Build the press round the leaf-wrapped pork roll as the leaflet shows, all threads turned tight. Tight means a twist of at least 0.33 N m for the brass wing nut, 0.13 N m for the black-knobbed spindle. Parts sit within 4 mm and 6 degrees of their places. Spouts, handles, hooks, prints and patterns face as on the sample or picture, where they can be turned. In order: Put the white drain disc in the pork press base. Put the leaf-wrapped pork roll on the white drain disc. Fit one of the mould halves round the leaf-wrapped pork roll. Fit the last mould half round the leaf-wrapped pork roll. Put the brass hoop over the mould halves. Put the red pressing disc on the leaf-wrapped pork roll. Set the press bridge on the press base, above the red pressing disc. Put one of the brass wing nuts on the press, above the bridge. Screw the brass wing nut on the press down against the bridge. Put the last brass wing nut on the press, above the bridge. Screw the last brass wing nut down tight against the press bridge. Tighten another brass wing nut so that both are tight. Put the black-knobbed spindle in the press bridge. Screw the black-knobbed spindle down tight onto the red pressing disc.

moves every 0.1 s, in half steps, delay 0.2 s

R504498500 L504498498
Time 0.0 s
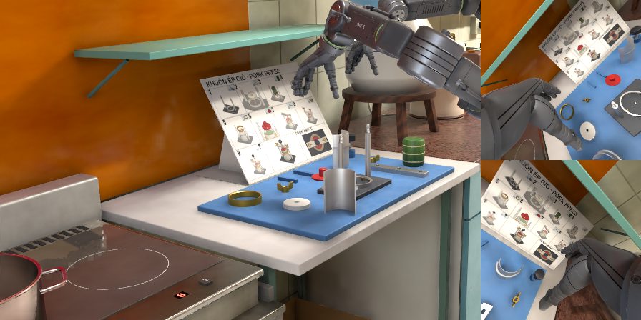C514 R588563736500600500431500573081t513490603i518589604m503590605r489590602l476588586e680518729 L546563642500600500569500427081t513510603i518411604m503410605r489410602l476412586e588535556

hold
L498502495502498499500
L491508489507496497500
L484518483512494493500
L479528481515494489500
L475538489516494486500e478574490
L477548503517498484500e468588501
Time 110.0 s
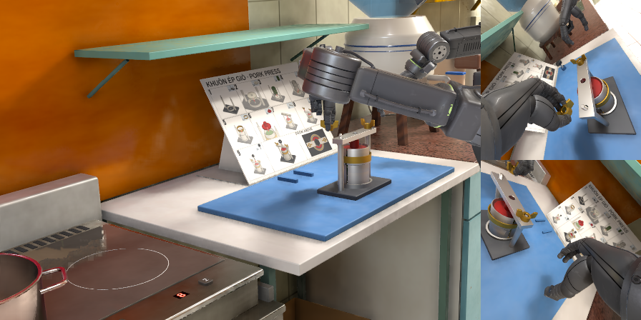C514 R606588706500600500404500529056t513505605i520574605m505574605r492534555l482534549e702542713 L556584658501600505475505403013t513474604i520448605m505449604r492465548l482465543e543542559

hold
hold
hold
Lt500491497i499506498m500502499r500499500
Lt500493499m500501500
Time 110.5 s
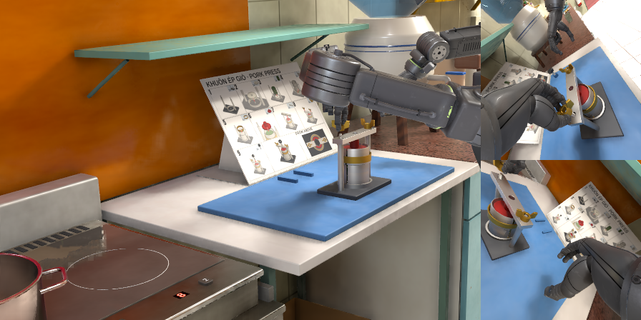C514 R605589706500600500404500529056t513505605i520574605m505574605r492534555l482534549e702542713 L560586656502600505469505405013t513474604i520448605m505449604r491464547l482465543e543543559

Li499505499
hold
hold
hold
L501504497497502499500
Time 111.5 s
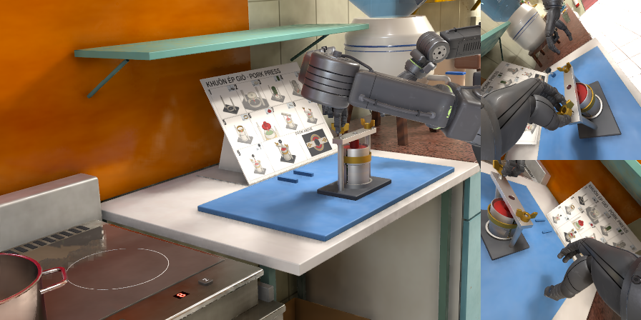C514 R605589706500600500404500529056t513505605i520574605m505574605r492534555l482534549e702542713 L560588656503600502467503406014t512474605i520448606m505448605r491464547l482465543e543544560

Le501496504
hold
L501502497t501492498i499507498m500503499
Lt502491497
Lt502490496i499508497m500504498
hold
Lt502490497
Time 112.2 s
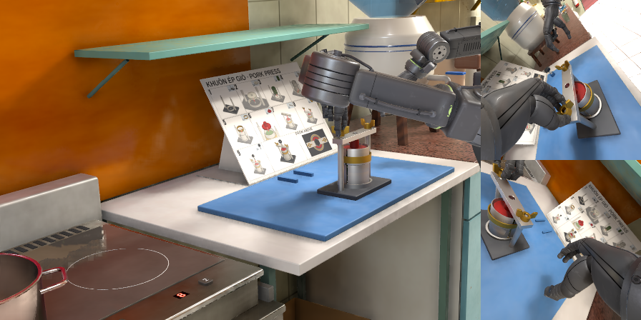C514 R606589706500600500404500529056t513505605i520574605m505574605r492534555l482534549e702542713 L560590656503600502467503406013t512474604i520448605m505449604r491464547l482465543e543544560

Lm500503499
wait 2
Lt501495499i500504499m500502500
Lt500501500i500501500m500501500
Li500499500m500499500
Lt500502500i500498500m500498500
Lt500502500i500498500m500497500
Lt500503500i500497500m500497500
Lt501508500i500491500m500491500r500502502l500500502
Lt501513500i500486500m500486501r500501503l500501503
Lt501513500i500486500m500486501r500502506l500502505
Lm500490500l500501503
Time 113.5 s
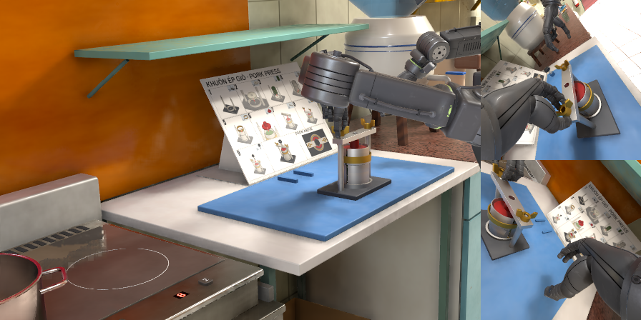C514 R605589706500600500404500529056t513505605i520574605m505574605r492534555l482534549e702542713 L560590656503600502467503406027t512481604i520441605m505442605r491465548l482465543e543544560

Lr500500503l500500503
Lr500500502l500500502
Lr500500502
Ll501500501
L498496507498500501500l501500501
L491488524496500506500r500500501
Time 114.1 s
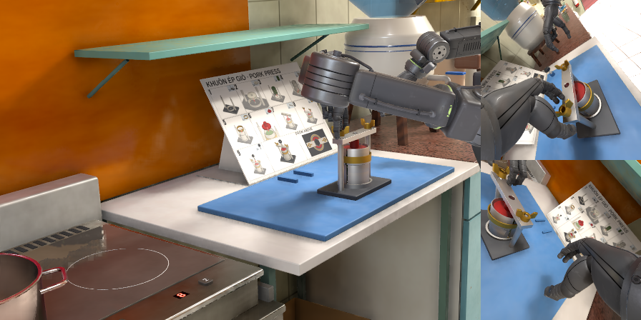C514 R606589706500600500404500529056t513505605i520574605m505574605r492534555l482534549e702542713 L560590656503600502467503406050t513492604i520430605m505429605r492466555l482467549e543544560

L489486537496500508500
L488490540
L493496538
L501500535
L510500532
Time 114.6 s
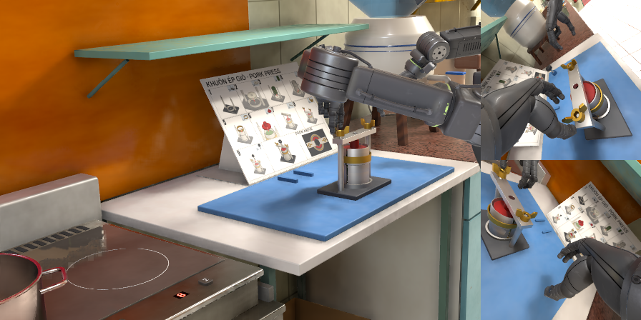C514 R606589706500600500404500529056t513505605i520574605m505574605r492534555l482534549e702542713 L557588664500600500467500406050t513492604i520430605m505429605r492466556l482467550e543542568

L520500529
L529500524t499496500
R502500499 L535500516
L537498505t499493501e507484510
L539498492
